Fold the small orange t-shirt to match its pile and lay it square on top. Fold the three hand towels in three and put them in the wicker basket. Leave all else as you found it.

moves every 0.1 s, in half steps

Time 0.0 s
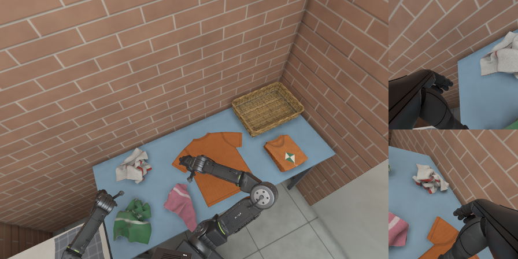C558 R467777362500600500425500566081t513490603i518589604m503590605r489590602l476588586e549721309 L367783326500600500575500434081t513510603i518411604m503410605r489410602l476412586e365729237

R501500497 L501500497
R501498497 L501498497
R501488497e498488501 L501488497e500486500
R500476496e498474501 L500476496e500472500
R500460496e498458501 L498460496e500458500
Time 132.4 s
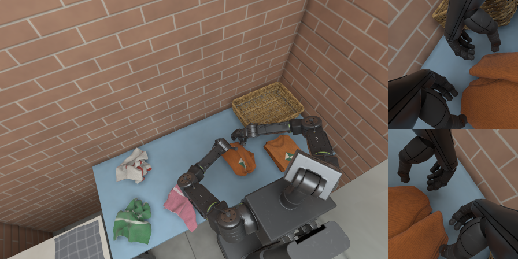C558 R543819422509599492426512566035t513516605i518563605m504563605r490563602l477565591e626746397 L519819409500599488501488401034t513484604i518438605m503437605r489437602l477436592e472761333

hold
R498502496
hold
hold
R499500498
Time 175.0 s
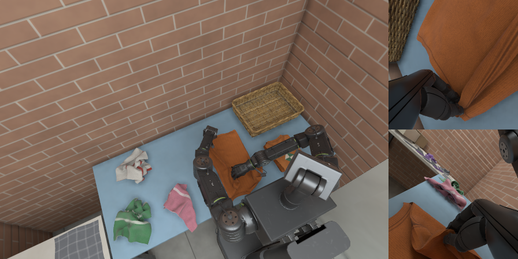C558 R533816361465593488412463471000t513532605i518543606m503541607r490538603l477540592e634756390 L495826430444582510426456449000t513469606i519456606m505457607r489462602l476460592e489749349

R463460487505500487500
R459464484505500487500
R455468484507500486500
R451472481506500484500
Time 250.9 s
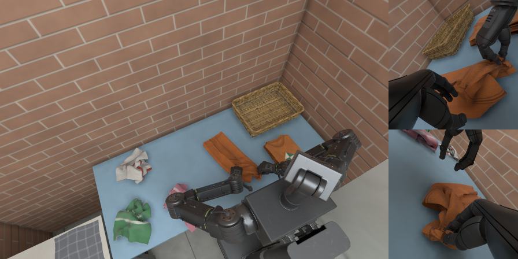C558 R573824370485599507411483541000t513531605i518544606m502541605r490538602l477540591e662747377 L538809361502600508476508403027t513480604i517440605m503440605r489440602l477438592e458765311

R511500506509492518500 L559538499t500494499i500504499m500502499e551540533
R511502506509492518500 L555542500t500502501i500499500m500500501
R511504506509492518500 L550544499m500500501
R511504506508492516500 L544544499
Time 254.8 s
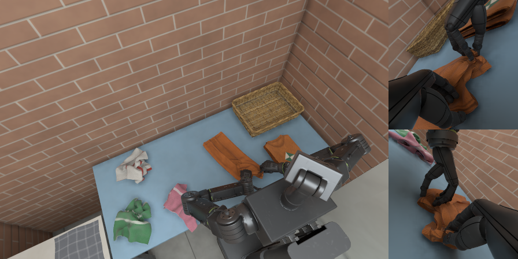C558 R576824373468594512412465533000t513531605i518545606m502541605r490538602l477540591e669746370 L552827363501600506477506403021t513477605i518444606m503443606r489444603l477442592e473777316

L500506500t500495500i500507500m500506500r500506500l500505500
Lt500495500i500507500r500506500l500505500
L500504500t500495500i500508499m500505500r500506500l500505500
Lt500494500i500509499m500506500r500506500l500505500
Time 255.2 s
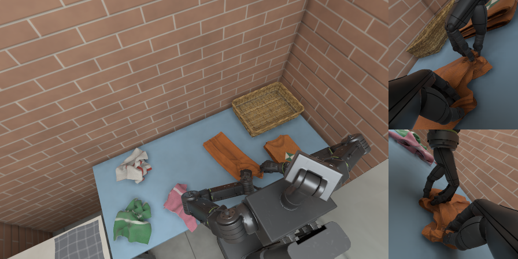C558 R576824373468594512412465533000t513531605i518545606m502541605r490538602l477540591e669746370 L552827363501600506477506403009t513472605i518451606m503448605r489451603l477447592e474777317

L500506500t500494500i500508499r500506500l500505500
Lt500494500i500507499m500505500r500506499l500505500
Lt500492500i499507498m500506500r500506499l500506500
Lt500491499r500506499l500506500
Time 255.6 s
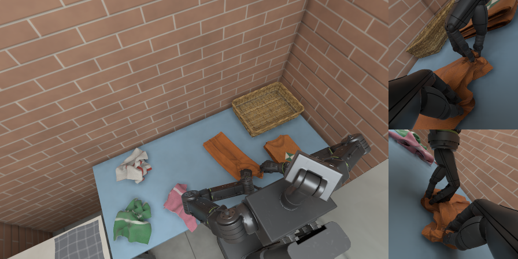C558 R576824373468594512412465533000t513531605i518545606m502541605r490538602l477540591e669746370 L553827364501600506477506403001t512469606i518457606m503453606r489458602l476454592e474777317

Lt500494498m500506499l501506500
Lt501483495i499509496l501505500
Lt504468487i498517492m501508496
Lt506455475i497524487m501511494r500501500
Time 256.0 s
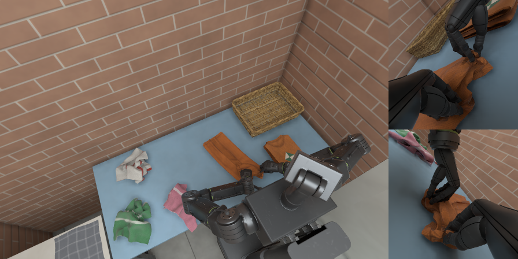C558 R576824373468594512412465533000t513531605i518545606m502541605r490538602l477540591e669746370 L553827364501600506477506403000t512467606i518456606m503456606r489461602l477460592e474777317

Lt507453472i496527485m501512493
hold
hold
hold
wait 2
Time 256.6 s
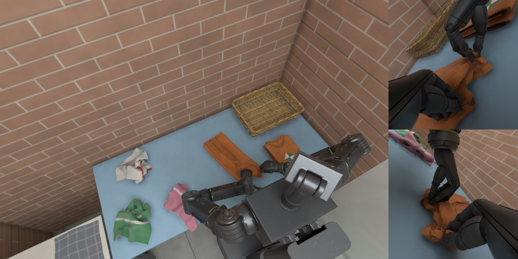C558 R576824372468594512412465533000t513531605i518545606m502541605r490538602l477540591e669746370 L553827363501600506477506403000t512464605i519455606m503456605r489462602l477461592e474777317

R496496495498504496500 L492500493
R492492493498506490500 L488492484500502500500
R486484489494510483500 L481480474
R483480483492512477500 L477472465501504497500
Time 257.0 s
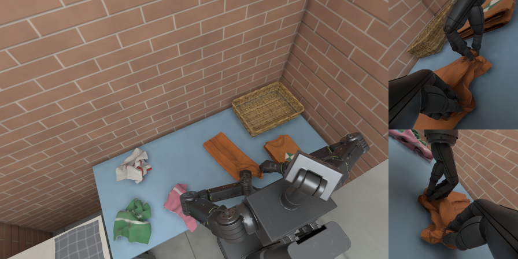C558 R575822372474596511412471537000t513531605i518545606m502541605r490538602l477540591e668746372 L551825361501600506476506403000t512464605i519455606m503456605r489462602l477461592e472776316

R480478481489514476500 L471468461
R479478479489514476500 L470468459502504499500
R480480481491512480500e465502534 L471472461
R483482482491510482500 L474476464502502499500
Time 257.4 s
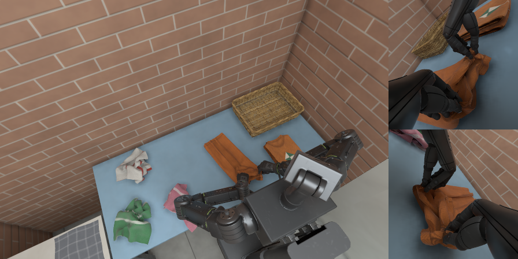C558 R572818369487599507412485546000t513531605i518544606m502541605r490538602l477540591e663746376 L546819354502600507474507404000t512464605i519455606m503456605r489462602l477461592e466774311

R484486485494508487500 L478482468502502499500
R488490488496504491500 L484488475502502499500
R492496493497502495500 L490494483
hold
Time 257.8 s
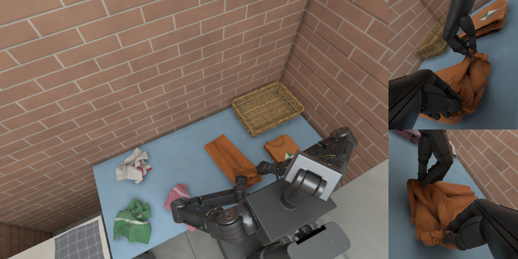C558 R570817367492600504413491548000t513531605i518544606m502541605r490538602l477540591e659747380 L543817351503600508473508404000t512464605i519455606m503456605r489462602l477461592e462772307

L498502496
hold
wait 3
R496490506499502498500 L492492502500498500500e493488510
R490480516 L484480508498494501500
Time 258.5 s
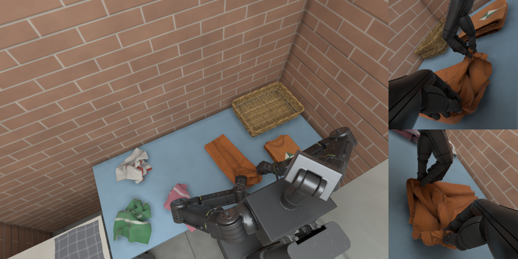C558 R570816367493600504413492549000t513531605i518544606m502541605r490538602l477540591e659747380 L543817351502600507474508404000t512464605i519455606m503456605r489462602l477461592e461772307

R484464532498504496500 L470464516496490502500
R478454543497506495500 L460452523495486503500
R475448549496508491500 L456446529492486502500
R471446551496508491500 L455446536490484502500e478452528
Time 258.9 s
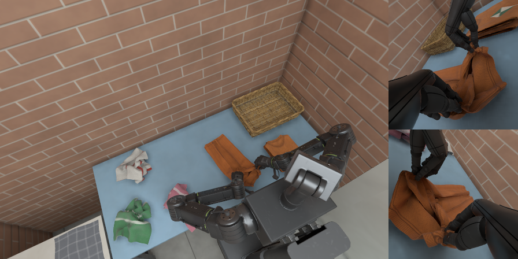C558 R567809374496600502415495552000t513531605i518544606m502541605r490538602l477540591e657743384 L537809355501600505480505402000t512464605i519455606m503456605r489462602l477461592e458767309

R470446554495506489500 L456448543490484502500e477432544
R466448556493506490500 L456448547488484503500e476418553
R465452558493508490500 L456452552487482501500e477408555
R464458559493508490500 L457458554487482501500e480404551
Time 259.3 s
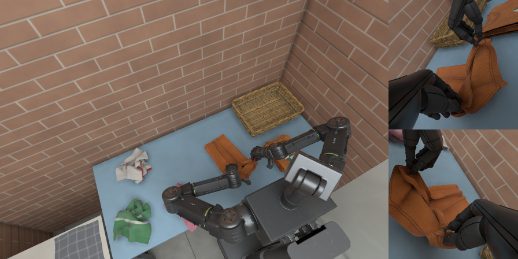C558 R562800384502600498417502555000t513531605i518544606m502541605r490538602l477540591e651736389 L529800362500600498490498401000t512464605i519455606m503456605r489462602l477461592e454755316

R460464561495508489500 L457464558487482501500e485402547
R457468560495508489500 L457468560487482501500e491404542
R459474559494510492500 L457472560489482501500e496412535
R461480554494508492500 L462478555491482500500e500424529
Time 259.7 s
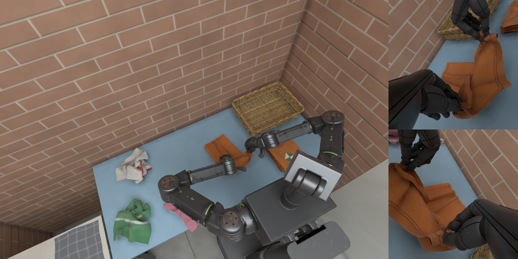C558 R555794394508600494420510559000t513531605i518544606m502541605r490538602l477540591e643732395 L522795373500600490500490400000t512464605i519455606m503456606r489462602l477461592e452739324

R468486544496508495500 L468484546493486499500e503444521
R473490532497506495500 L477490535494488501500e503460516
R484494518 L485494520e502474510
hold
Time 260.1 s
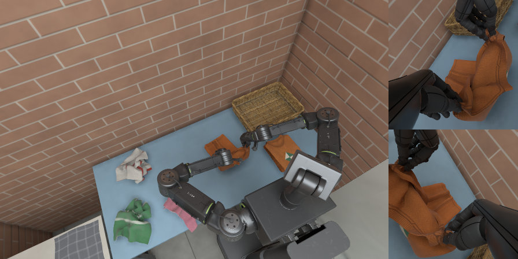C558 R550792401511599491423514562000t513531605i518544606m502541605r490538602l477540591e638730397 L517792379501599486508486401000t512464605i519455606m503456606r489462602l477461592e453732327

hold
hold
hold
hold
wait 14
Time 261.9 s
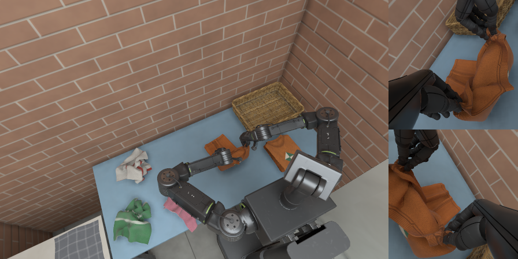C558 R550792401511599491423514562000t513531605i518544606m502541605r490538602l477540591e637729397 L517792380501599486508486401000t512464605i519455606m503456606r489462602l477461592e453731327

R493508512499500498500t505539476i497475487m502489494 L492508511497498499500t507459476i495526486m501511494
R483516526496500495500t504536481i497477489m502490495 L482514524493496499500t506463480i496524488m501510495
R470526545494502492500t504533483i497479490m502491495 L469526543489494496500t505466482i496522489m502509495
R460536556491502491500t503531485i497480491e435502517 L462534555486494498500t505469485i496521490m503508496
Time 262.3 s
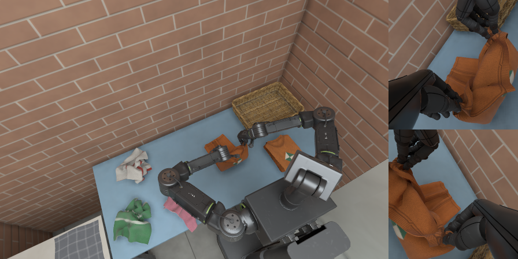C558 R547795406514598489423518562000t514531605i519544606m506542606r490538602l477540591e634730398 L514795384502598482510482402000t511463605i519455606m502456606r489462602l477461592e453732327

R455544563490502489500t503530486i497482492m499492496 L458544562486492498500t505471486i496520491
R455550563492502488500t502529487 L456548562486492498500t505472487i496519491m502508496
R457556560493502490500t502528487i497483492 L459556559488494497500t504473488
R460562556493502490500t502528488 L460562556488494499500i496518492
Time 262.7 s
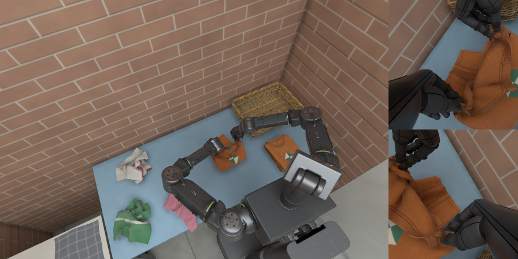C558 R539803417521596482426527561000t513531605i518544606m502541605r490538602l477540591e621732401 L507803395505596473514472405000t512464605i520456606m503455606r489462602l477461592e457734331

R463566553494502492500 L464568555488494499500e535524532
R465568552494504492500t502527488 L465568552488494499500t504474488
R469566548494504492500 L469566548490496498500t504474489
R473562541496504491500t503526489 L471560542493496499500i497518492
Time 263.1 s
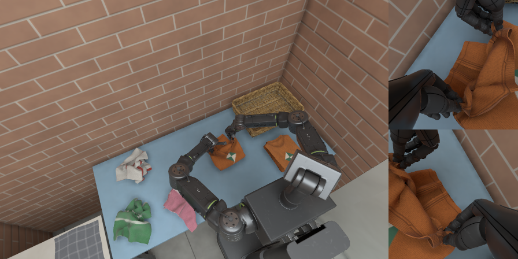C558 R534814426526594477429534561000t513531605i517545606m502541605r490538602l477540591e609738401 L501815404507594466516465408000t511464605i519456606m503455606r489462602l477461592e463739336

R477550531497502495500 L477550531493498499500m501508496
R482540522498502496500i499482493 L484538523496498500500
R490524511 L492524511
L495512504
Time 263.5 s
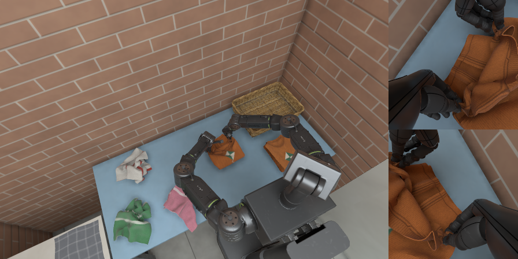C558 R531820430528593475430537561000t513530606i517544606m502541605r490538602l477540591e600743399 L498820408508593463517462409000t511464605i518455606m504455606r489462602l477461592e468744339

R500504500502500499500i499483493m502494497 L500504500
hold
hold
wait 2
R506490489501498502500 L507490490503502501500
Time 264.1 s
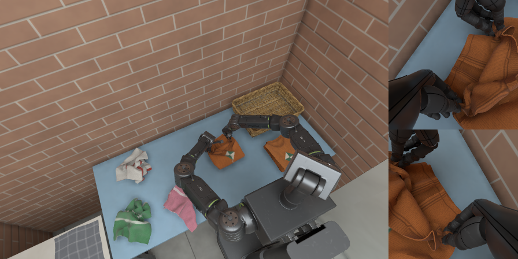C558 R531821430528593476430537561000t514530606i519544606m503541606r490538602l477540591e599744398 L498821408507593463517463409000t511464605i518455606m504455606r489462602l477461592e468744339

R509476478504496503500 L514476482505504502500
R515458462505494506500e547464515 L523456469508508503500
R517444448506494508500 L532444461510510502500e464460479
R522436439506492508500 L538436454510512502500
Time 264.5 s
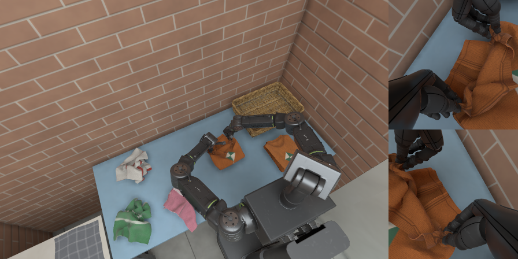C558 R532815425526594479427533560000t514530606i519544606m503541606r490538602l477540591e606739400 L501815404505594467514467407000t511464605i518455606m504455606r489462602l477461592e464740337

R520434435506492508500 L541436452512512501500
R519440438506490508500 L540440454512512501500
R517446441506492508500 L540446457509510500500
R515458451503494507500 L532456465507508501500
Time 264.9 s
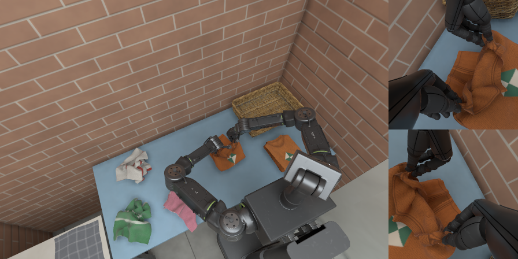C558 R536804415522596485423526558000t514530606i519544606m503541606r490538602l477540591e616733401 L508804397502596474508474404000t511464605i518455606m504455606r489462602l477461592e459735333

R509468463503496505500 L525468473504506500500
R505482478 L517482483
hold
hold
